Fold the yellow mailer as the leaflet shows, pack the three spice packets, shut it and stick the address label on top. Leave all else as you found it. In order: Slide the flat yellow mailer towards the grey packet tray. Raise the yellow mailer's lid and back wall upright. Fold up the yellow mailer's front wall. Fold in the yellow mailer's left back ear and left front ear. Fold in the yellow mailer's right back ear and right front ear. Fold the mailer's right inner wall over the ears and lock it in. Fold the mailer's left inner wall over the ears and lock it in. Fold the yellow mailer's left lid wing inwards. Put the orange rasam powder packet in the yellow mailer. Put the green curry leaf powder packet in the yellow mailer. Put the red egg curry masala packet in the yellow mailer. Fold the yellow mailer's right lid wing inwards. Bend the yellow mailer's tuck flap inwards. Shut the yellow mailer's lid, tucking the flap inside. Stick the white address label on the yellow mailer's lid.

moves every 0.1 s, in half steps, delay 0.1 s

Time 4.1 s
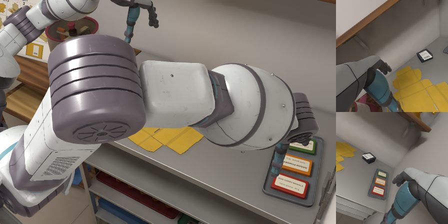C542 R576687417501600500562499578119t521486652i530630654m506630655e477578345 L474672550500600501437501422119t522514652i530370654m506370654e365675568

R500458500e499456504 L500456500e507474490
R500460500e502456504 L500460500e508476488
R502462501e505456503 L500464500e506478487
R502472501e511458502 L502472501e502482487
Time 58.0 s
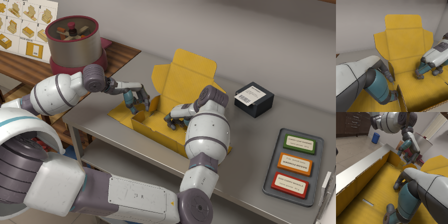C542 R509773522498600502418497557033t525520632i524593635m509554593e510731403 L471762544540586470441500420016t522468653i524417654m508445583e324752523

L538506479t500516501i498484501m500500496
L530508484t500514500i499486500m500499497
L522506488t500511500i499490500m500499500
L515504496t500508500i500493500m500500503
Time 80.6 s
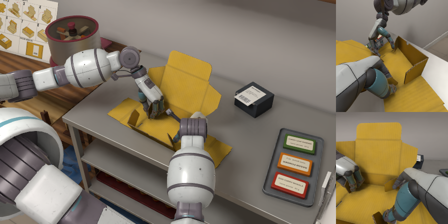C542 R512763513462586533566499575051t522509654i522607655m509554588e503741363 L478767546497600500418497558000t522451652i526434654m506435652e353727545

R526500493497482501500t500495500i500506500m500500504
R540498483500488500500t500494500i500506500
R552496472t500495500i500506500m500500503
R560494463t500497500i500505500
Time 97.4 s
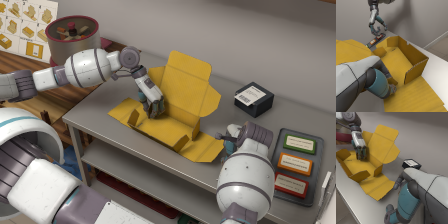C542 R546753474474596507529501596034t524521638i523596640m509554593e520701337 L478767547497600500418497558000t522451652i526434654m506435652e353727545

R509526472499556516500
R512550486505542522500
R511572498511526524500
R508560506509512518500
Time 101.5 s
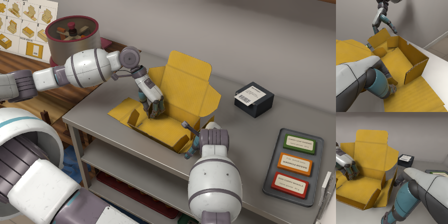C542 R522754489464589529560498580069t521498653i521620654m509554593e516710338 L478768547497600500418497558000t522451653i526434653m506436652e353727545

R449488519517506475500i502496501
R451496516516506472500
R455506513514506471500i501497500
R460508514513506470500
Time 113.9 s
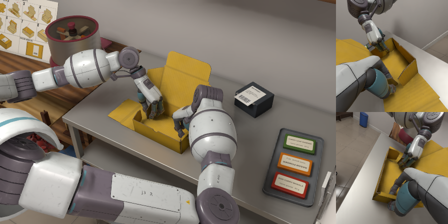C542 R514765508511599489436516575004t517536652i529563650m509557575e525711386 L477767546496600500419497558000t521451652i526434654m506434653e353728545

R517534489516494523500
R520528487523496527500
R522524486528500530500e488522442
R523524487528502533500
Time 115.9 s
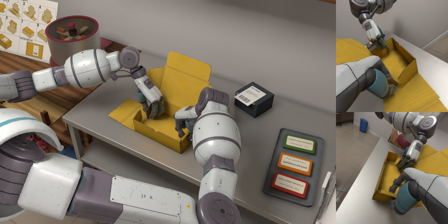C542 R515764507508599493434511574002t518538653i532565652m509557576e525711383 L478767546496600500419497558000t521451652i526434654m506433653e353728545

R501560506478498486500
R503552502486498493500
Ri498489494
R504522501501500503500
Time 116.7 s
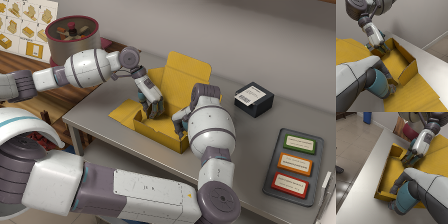C542 R514767507515597482435523572000t516538653i529559650m509558579e526710390 L478768546496600500419497558000t521451652i526434653m506434653e353728545

R510490499511500509500
R510494499511500509500
R510496499511502509500
R510496499i500487493m500497500
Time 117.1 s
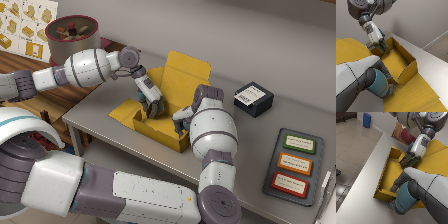C542 R514766507511599487433517572001t516538653i529559650m508560580e526710387 L478767546496600499419497558000t521451652i526434654m506433653e353728545

Rt508532489
R510496499506502506500
hold
Rm500497500
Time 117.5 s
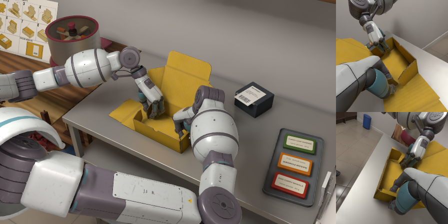C542 R514766507511599489433515572001t516538653i530559650m508560581e525710386 L478767546496600499419497558000t521451652i526434654m506433653e353728545

hold
R509500501
R509508501501504506500
R509516501499504504500
R508520503499502502500
R508524503496502499500
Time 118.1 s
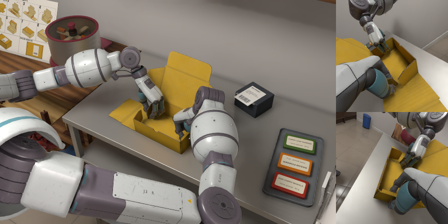C542 R514767507511599488434517573001t516539653i530559650m508560580e525711387 L478767546496600500419497559000t521451652i526434654m506433653e353727545

R506530502494502498500m500497500
R506536502492502497500
R506538502492500497500
R506538502494500498500i499487494m500497499
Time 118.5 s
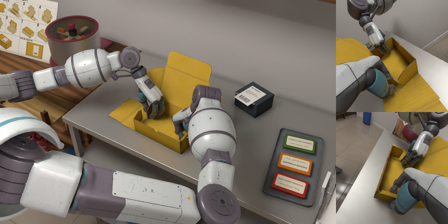C542 R515768507515598484435522573000t516539653i530559650m508559579e525710389 L478767546496600500419497559000t521451652i526434653m506433653e354727545

hold
hold
Ri496489495
hold
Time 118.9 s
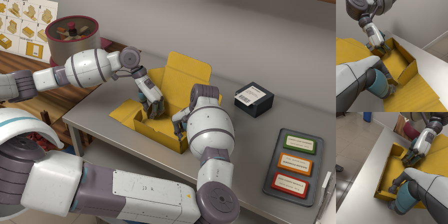C542 R515768507517597482436525572000t517538653i533558649m509557578e525710390 L478767546496600500419497559000t521451652i526434653m506433653e354727545

Rt506524493i498490495m500499500
R506518502501502503500t503508498i504496498m500500501
R507506500t501500500i506499499
R506496499503502507500t501499500i503499500
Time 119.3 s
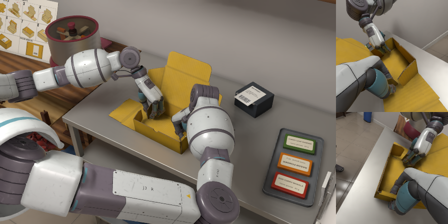C542 R514768507517597482436525572000t516538653i529560650m509557578e525710390 L478768546496600500419497558000t521451652i526434653m506433653e353728545

R508486498506502509500t501499500i502499500
R512476496514502514500i501500500
R516472494522500522500t502501500i499505501m500499501
R520474492529502529500t503503500i497509503m500499502
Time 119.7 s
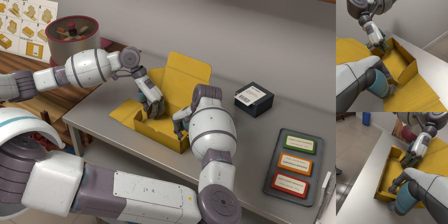C542 R514766507512598486435518573004t516535653i533561651m508559581e526710387 L478768546496600499419497558000t521451652i526434654m506433653e353728545

R522480488534502532500t504504500m500498502e493510431
R517494489534502532500t502502500i498504501m500496504
R514500497530502527500m500497503
R509504501519502518500t499499500m500498501
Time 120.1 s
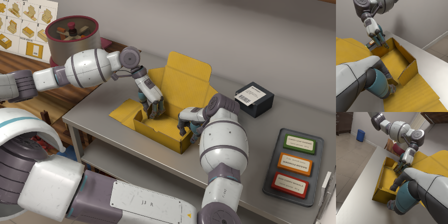C542 R516760505490599511434485574004t520538653i530570653m508556585e523714373 L478768546496600500419497558000t521451652i526434653m506433653e353727545

Ri500498499
hold
Ri501497500
Rt502503500i497504501m500500508
R505508503502500504500t502506500i493508502
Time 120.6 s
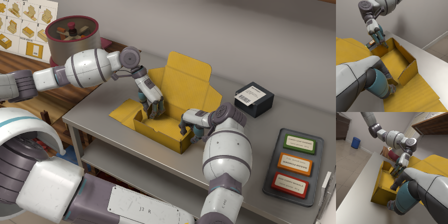C542 R516760505485597517436477573004t519537653i531570653m508555585e522715371 L478768546496600500419497558000t521451652i526434653m506433653e353727545

R505510503507500507500
R505510503507500507500t501505500m500500502
R502510504504498505500t501504500
Rt500504500
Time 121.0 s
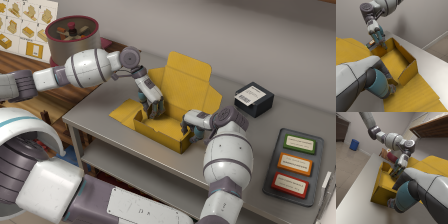C542 R517760505481596521437472572002t521543653i524577655m508555593e521717370 L478768546496600500419497558000t521451652i526434653m506433653e353727545

R501510506t500503499i500496499
R501514506t502511496i502487496m500500497
R501520506t503521492i504478492m500500496
R501526506t504528488i505475489m500500496
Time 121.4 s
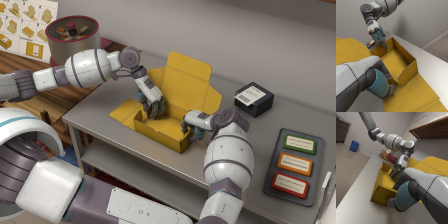C542 R517761505481596522436471571000t521545653i524573654m508555592e521717370 L478768546496600500419497558000t521451652i526434653m506433653e353727545

R499530504i504477490m500500496
R499534504497500501500m500500496
R498540506496500499500
R498546506494500498500t503524490m500500497
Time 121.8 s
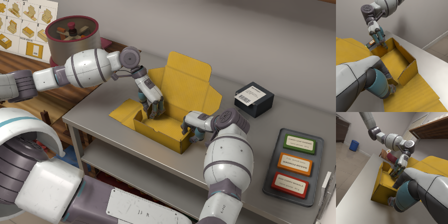C542 R517762505481596522436471572000t521548651i526571653m508556586e521718370 L478768546496600500419497558000t521451652i526434653m506433653e353727544

R499552509492500497500m500500497
R499554509492500497500
R499556509m500500497
R500556507494500501500
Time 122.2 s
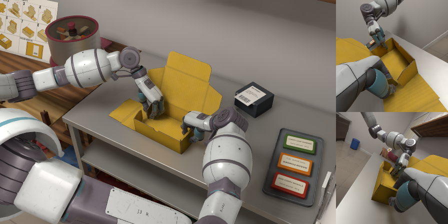C542 R517762505484597520436474572000t521549651i525572653m508558583e521717371 L478767546496600500419497558000t521451652i525434653m506433653e354727544

R500556507494500501500
hold
hold
hold
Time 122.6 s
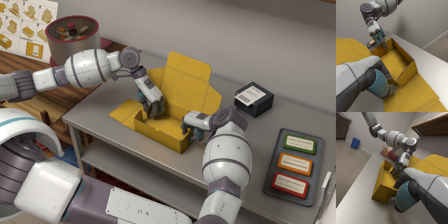C542 R517762505484597519436475572000t520549651i525572653m508560582e521717371 L478767546496600500419497558000t521451652i525434654m506433653e354727544

R500540507t504520493i503480492 L498524503501500506500t504476490i503516493
R500528507t501508497i501491497m500499500e502500501 L499512502501502503500t501490497i502506498m500503499
R500526507t500499500i500499500m500500501 L499508502t500501500i499500500m500500499
R498526506i500501500m500501501 L497506501i499499500m500499500
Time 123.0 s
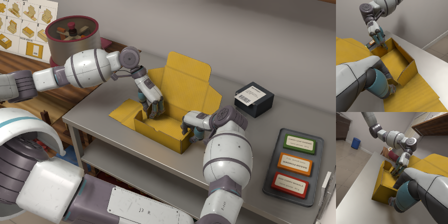C542 R517762505484597518435476572000t520548651i525572653m508559581e522716371 L478767546496600500419497559000t521452653i526434654m506433653e353728545

L498496499m500499500
R499522504t501501500i500501500 L499482497t501500500i500499500m500499500
R499514504494500501500t501499500i500503500 L498456496t501501500i500498500m500498500
R499506504494500498500t501491500i499508500m500498505 L496436495t501506500i500493500m500493500
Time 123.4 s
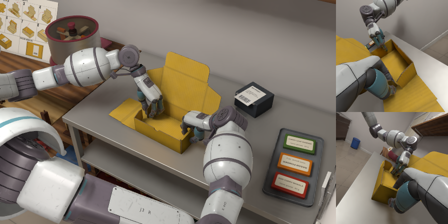C542 R517762506484597519436475572001t520546651i525574654m508560581e522716371 L477762545496600500419496559002t520454653i525432654m506431653e352726546

R498498503491500496500t501483501i497515500m500495509 L494424491t501511500i502488500m500489501
R496488502489500495500t501483502i497514501m500496508 L492428487500498500500t501513500i503487500m500487501
R496468502490500493500t500489502i498508501m500496511 L488450492501496496500t500512500i503487501m500488501
R497446501489500491500t500496501i499501501m500499505 L486474500502492489500t500511501i503489501m500488501
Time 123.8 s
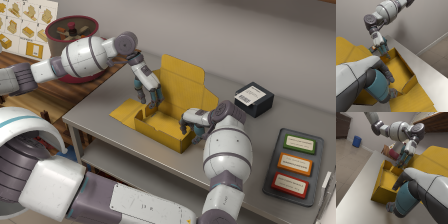C542 R517758506488598513435482574023t521529653i522589654m508555590e524713373 L475747543497600501418497558029t521467653i528418654m506417654e351722549

R498434499489500491500i500499500 L485488504503492485500t500508500m500493500
R498434503488498492500i500499500 L484492506503492485500i501496500m500496500e454508501
R483458522489482491500 L485494504504492486500t500502500e455508499
R465490542491466492500 L487494506505492484500e456510495
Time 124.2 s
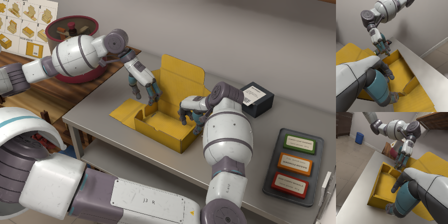C542 R517746506494600506433491574023t521528653i522588655m508554593e527708375 L473744544506600504415503553043t521474653i529410655m506410654e344723549

R451518552492468494500 L486498507505494484500
R451532549495478497500 L484500509505494484500
R459554533497488498500 L484500506505494484500
R475572517e486524517 L485502504508494484500
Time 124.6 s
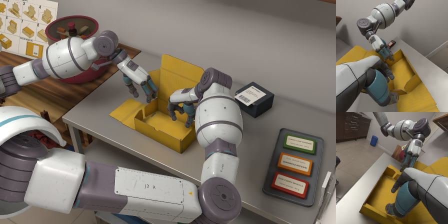C542 R507751517497600500419497558023t521528653i522588655m508555593e525710394 L470743546519598509413512549044t521475653i529410655m506410654e333726547

R489580505 L487504506510496485500
R497574501 L487506508510498485500
R500558500 L487510508507498486500
R500542500 L485512512509496487500
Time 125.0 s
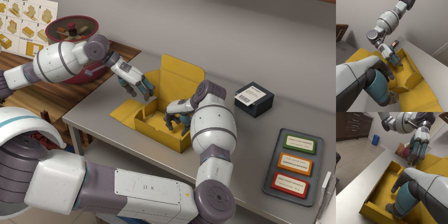C542 R505765517497600500419497558023t521528653i522588655m508555593e523714395 L468743548528595516414517548044t521475653i529410655m506410654e326728546

R500532500t500499500 L487512513510498485500
R498532499 L489512509510500485500
R498542499 L494512508
R500548500 L501508506
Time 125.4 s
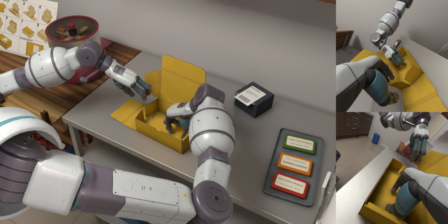C542 R505768517499600500419499558023t521528653i522588655m508555593e522716395 L465745550537590522415523548044t521475653i529410655m506410654e318731542

R501550498 L507506504500500500500
Rt500504500i500496500m500500498
Rt501509499i501491499m500499496
Rt502514498i502486497
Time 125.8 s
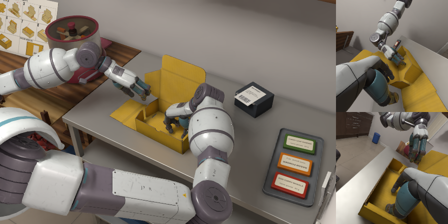C542 R505768518499600500419499558024t521527652i522588654m508555592e522716396 L465745550538590523415523548044t521475653i529410655m506410654e317731542

Rm500500496
Rt501512498i501490498m500500496
Rt500498501i498511502m500500503 L506500506
Rt500497502i498513503m500500503
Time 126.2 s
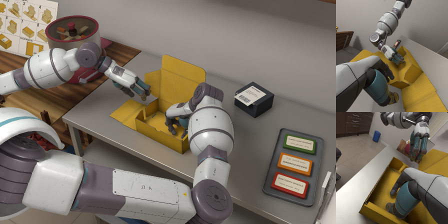C542 R506768517502600498419502558014t521531652i524575652m509554587e522715396 L465745550538590523415523548044t521475653i529410655m506410654e317731542

Rt500496502i498515503m500501504 L504500508
Rt500496502i498516503m500501503
Rt500495502i498516503 L506504506
Ri497516503
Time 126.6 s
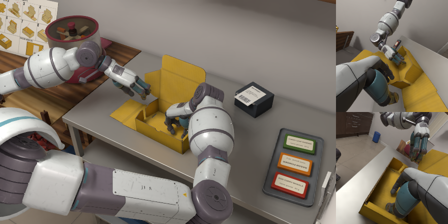C542 R506768517500600499419501558018t522530652i523582653m509554592e522716396 L465744550538590523415523548044t521475653i529410655m506410654e317731542

R498546499t499495502i497516502 L512506515500498500500
R498542499t499494502i497516502 L525506535
Ri498515501 L533508548
R498542499t500494501i498512501 L531510551
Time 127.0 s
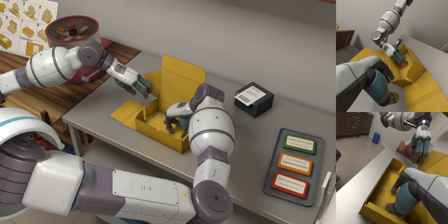C542 R505767517499600500419500558024t521529654i522592655m509555593e522716396 L469745556538590523415524547044t521475653i529410655m506410654e321731543

R498542499t500494501i499508500 L524514547
Rt500494501i499504501 L522514543m499500500
Rt500494501i499503500 L519514537m499500500
Rt500494501i500501500 L517514528
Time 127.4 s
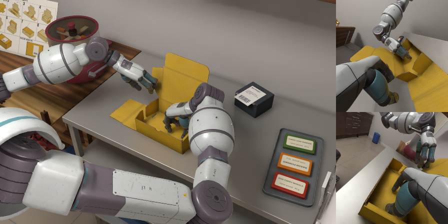C542 R505767518499600500419499558027t521528653i521595656m509555593e522716396 L473747564538590523415524547044t521475653i529410655m506410654e326730544

R501542498502500504500i500499500 L514512519
Ri500498500 L509508511
Ri500497500
Ri500497500
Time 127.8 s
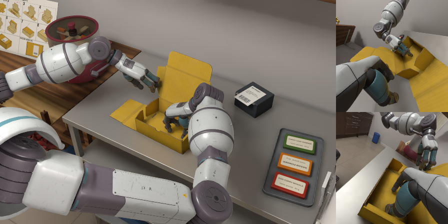C542 R505767518500600500419500558027t521527653i521594655m509555593e522716395 L474748566538590523415523547044t521475653i529410655m506410654e327730544

Ri500495500
hold
Ri501494500
Rt500497501i501493499 L506508502
Ri501492499
Ri501492499 Lm500499501
Rt500497501i501494499
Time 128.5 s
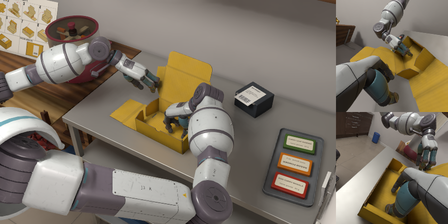C542 R505767518500600500419500558025t521527653i522589655m509555593e522716396 L474748566538590523415524547044t521475653i529410655m505410654e327730544

Rt500498501
L503506502t500501500i500498500m500497500
L495502489t500504500i500495500m500492500
Ri500499500 L483496475t500505500m500491500
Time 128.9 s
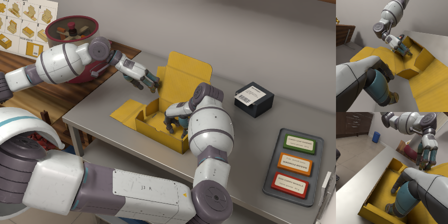C542 R505768518500600500419501559022t522528653i523585654m509555593e522716396 L474748565538590523415524547045t521475653i529409655m506410654e327730544

L465492465m500492500
Rt499497500i499500500 L454494465498498503500
Ri499501500 L458498472489490509500m500502500
L469502482480482516500
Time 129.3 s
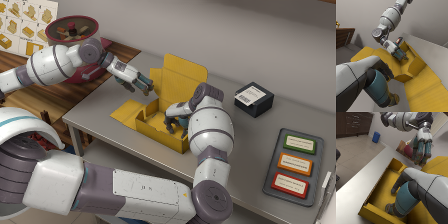C542 R505768518500600500419500558022t521528653i523585654m509555593e522716396 L465746558536590523414523546056t521479653i529405655m506401655e319730543

Ri499502501 L474506495475476520500
Ri499503500 L472510506473476518500m500502500
L466514523472476517500
Ri499504500 L461522537474476514500
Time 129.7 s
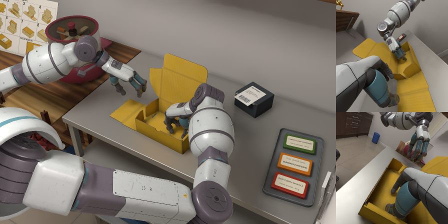C542 R505768517499600500419499558022t521528652i522586654m509555593e522716395 L457746556522597511405518527054t521480653i529405655m506404655e316729544

Rt500497502 L461528548478478512500
Ri499504501 L465532549483482508500
L480522534489488505500
Ri499504501
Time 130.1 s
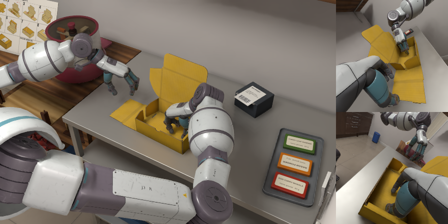C542 R505768518500600500419500558022t521529653i522587654m509555593e522716395 L448751565514599499401514509054t521480653i529405655m506405655e310728543

Rt500496501
hold
Ri499505501
Rt500495501
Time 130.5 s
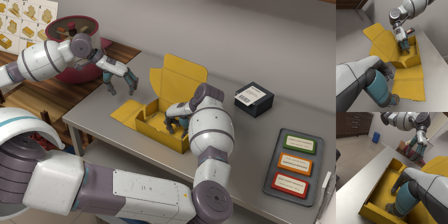C542 R505768517500600500419500558022t522529653i522587654m509555593e522716395 L448751565513599499401513509054t521480653i529405655m506405655e310728543

L502504504
Rt499495501
hold
Rt499494501i498506501
hold
Ri498507501
Lt500501500i500498500m500501500
Lt500508501i498489502m500511496
Ri498508501 Lt500520501i495477501m501530475
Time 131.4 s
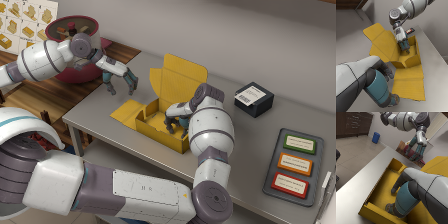C542 R505768517500600500419500558022t521528653i522587655m509555593e522716395 L448751565513599499401513509054t521480653i529405655m506405655e310727543

Rt499494502 Lt501525500i494475499m502538451
Lt501525498i494477497m502526452
Ri498508501 Lt500517497i496486497m502512468
Rt499493501
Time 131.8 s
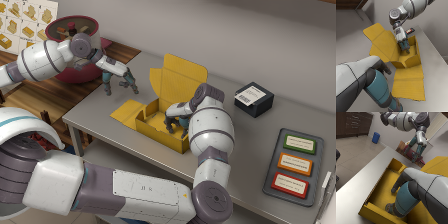C542 R505767518500600500419500558023t521528654i522589655m509555593e522716395 L448751565513599499401513509073t522504654i523378655m508443610e310727543

Lt500504499m501502492
Ri499505500 Lm500500494
Lt500494501i500501500
L504510505t500490502i500504502
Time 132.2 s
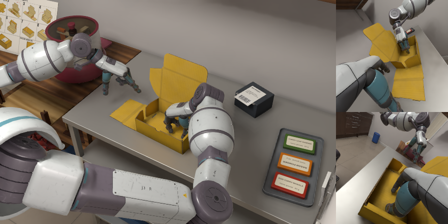C542 R505767518500600500419500558024t521528654i522590655m509555593e522716395 L448751565513599499401513509085t521514652i521370653m509446595e310727543

Ri499504500 L506518506t500488501i500507502
L507524504500502500500t500489500i500510501
Ri499503500 L507524504t500489500i500510501
L506522506500502500500t500489500i500509500
